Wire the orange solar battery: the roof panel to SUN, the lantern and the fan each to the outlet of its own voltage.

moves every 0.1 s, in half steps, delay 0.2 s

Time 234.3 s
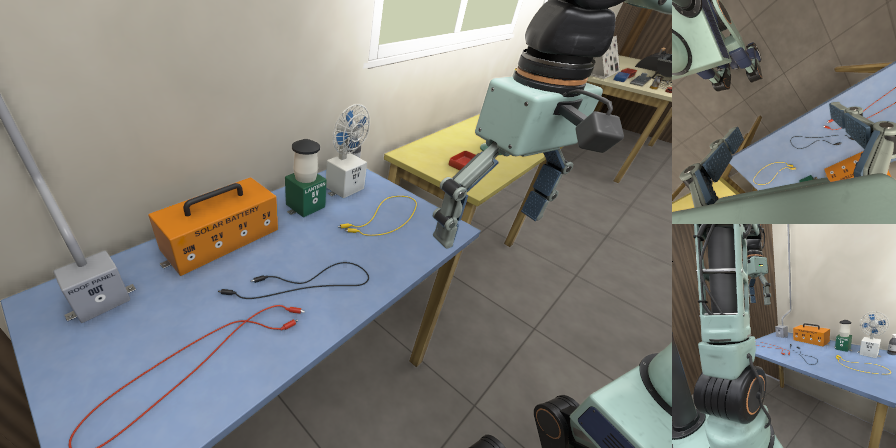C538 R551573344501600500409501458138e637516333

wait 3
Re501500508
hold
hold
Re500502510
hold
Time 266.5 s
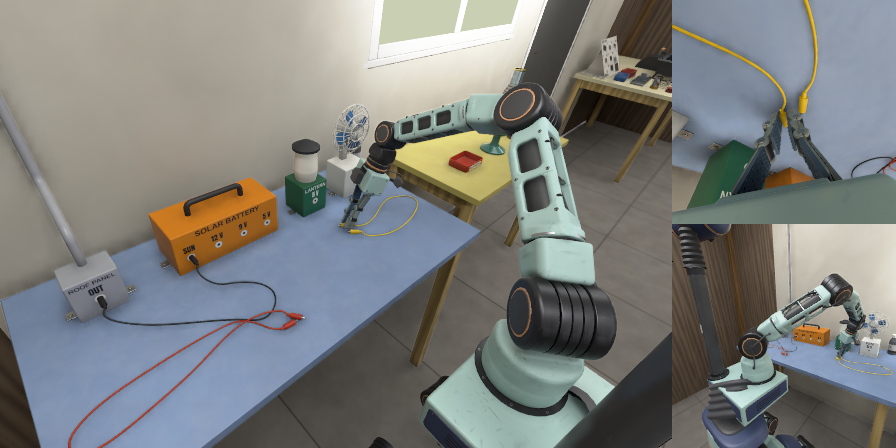C538 R517666468467594490530500404011e589560414

R508430501500510500500
R498438501500518500500
R484464500498528501500
R475492497498534501500
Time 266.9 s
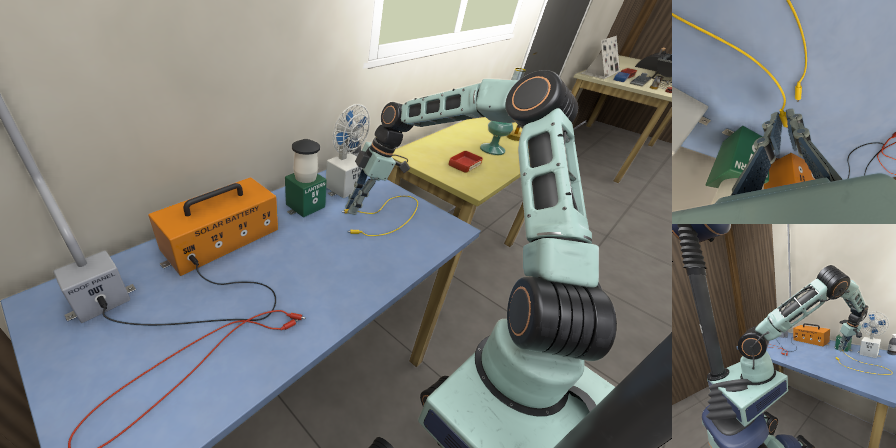C538 R519652469467594493524501403011e591553409

R469502499500538500500
R470500498500538500500
R470500498500538500500
R472502497500536500500
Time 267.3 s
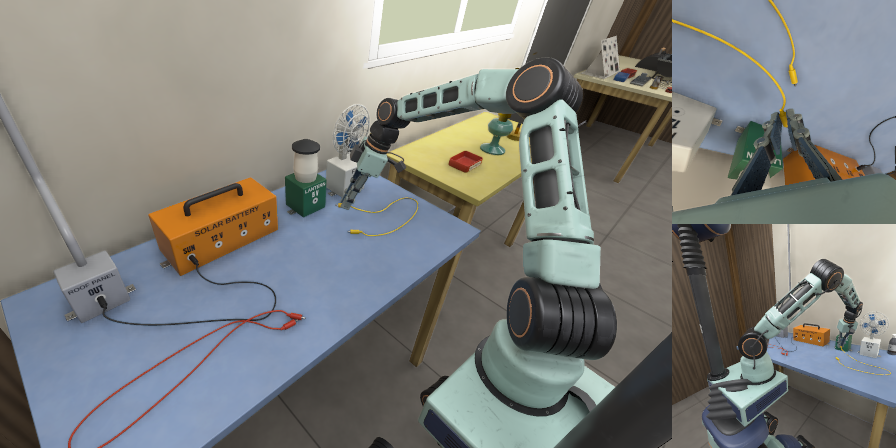C538 R513650469466594501498500400011e587547405

R473504498500534500500
R474504503500534500500
R477508503500534500500
R479510506500534500500
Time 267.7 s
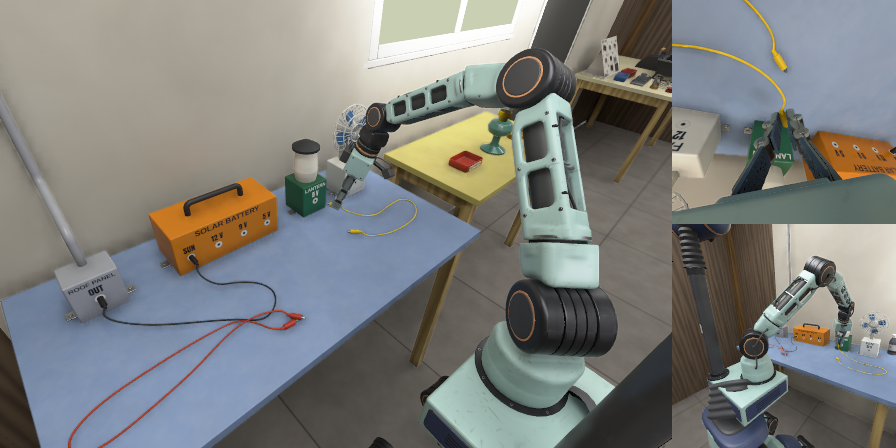C538 R507650468467594510472500404011e580543401

R481512508500532500500
R483514508500532500500
R483514508501530502500
R483514508501528502500
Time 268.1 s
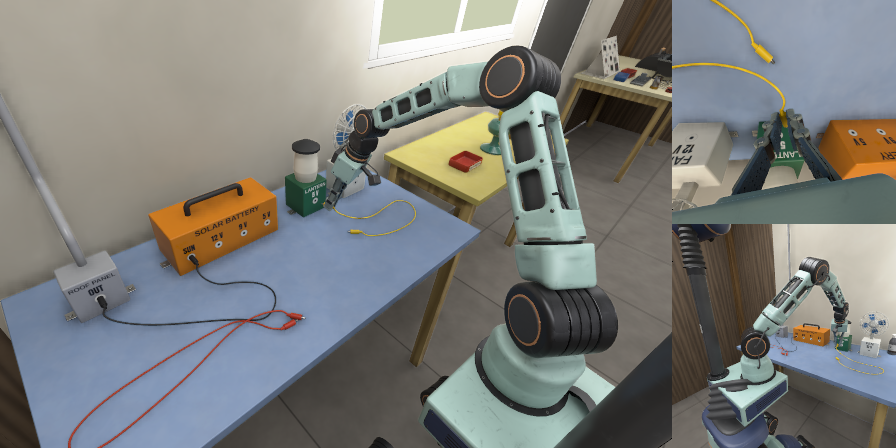C538 R503653470471594517448500414012e572541399

R483514508500528500500
R486512508500526500500
R489508506500518500500
R493506503500512500500
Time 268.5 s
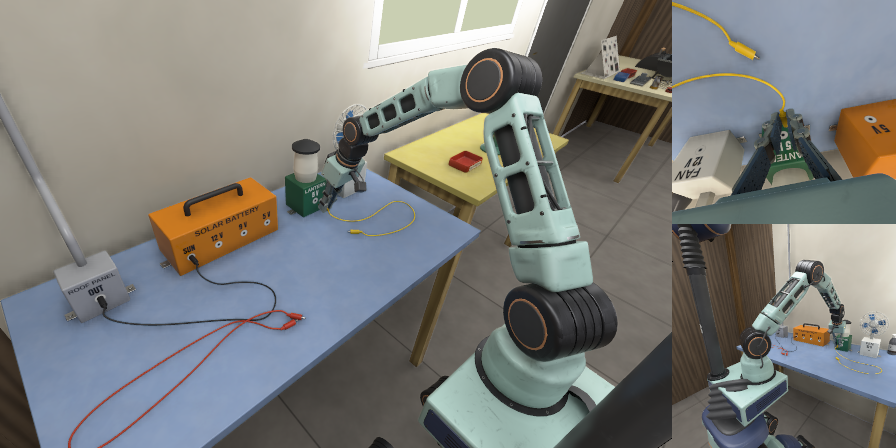C538 R499656471475594524431500428012e564542397

hold
R500500500
hold
hold
